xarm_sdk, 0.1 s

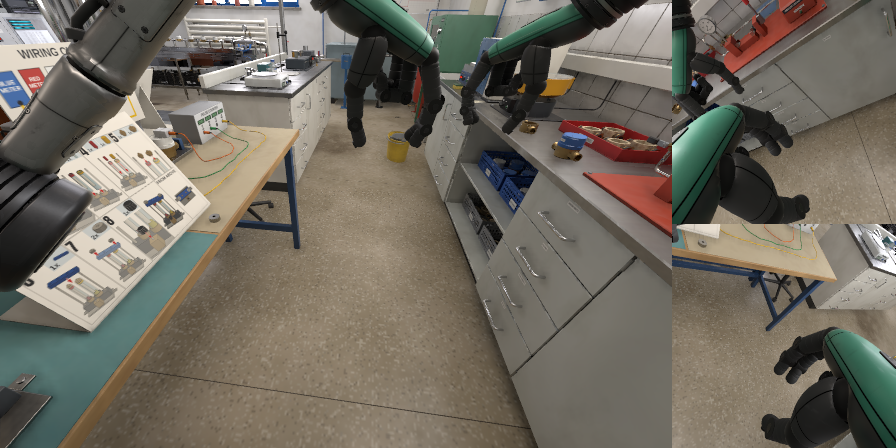R 523 -302 338, -1 0 -100, 86 50 -1, 41, tips 15 19 124, 24 75 125, 6 74 125, -10 40 66, -21 39 59. L 448 -117 346, 3 -2 -100, 0 100 -2, 50, tips 15 -14 125, 24 -79 125, 6 -79 125, -10 -40 66, -21 -39 59. Base. Head -8 29. Camera 159 -14 444, 78 -12 -61, -14 -99 2
right.set_servo_cartesian([522.5, -302.3, 337.7, -179.4, -0.3, 120.1])
right.set_gripper_position(360)
right.move_thumb(14.5, 19.0, 124.3)
right.move_index(24.1, 75.0, 125.1)
right.move_middle(5.7, 74.4, 125.3)
right.move_ring(-9.5, 40.1, 65.6)
right.move_little(-21.1, 39.0, 59.4)
left.set_servo_cartesian([447.6, -117.1, 345.7, -178.6, 1.5, 179.8])
left.set_gripper_position(443)
left.move_thumb(15.3, -14.3, 124.7)
left.move_index(24.2, -79.3, 125.4)
left.move_middle(6.5, -79.3, 125.0)
left.move_ring(-9.7, -40.3, 66.1)
left.move_little(-21.5, -38.6, 59.3)
base.move(0.0, 0.0, 0.0)
head.move(-8.1, 29.1)

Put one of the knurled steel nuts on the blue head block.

right.set_servo_cartesian([520.8, -301.6, 338.7, -179.5, -0.2, 120.1])
right.set_gripper_position(362)
right.move_thumb(14.6, 19.1, 124.3)
right.move_index(24.1, 75.6, 125.6)
right.move_ring(-9.6, 40.2, 64.7)
right.move_little(-20.7, 38.2, 58.8)
left.set_servo_cartesian([445.9, -116.4, 346.5, -178.6, 1.6, 179.8])
left.move_thumb(15.4, -14.4, 124.8)
left.move_index(24.2, -79.1, 125.4)
left.move_middle(6.5, -79.4, 124.9)
left.move_ring(-9.7, -40.4, 65.6)
left.move_little(-21.0, -38.7, 58.6)
base.move(9.4, -5.4, 0.2)
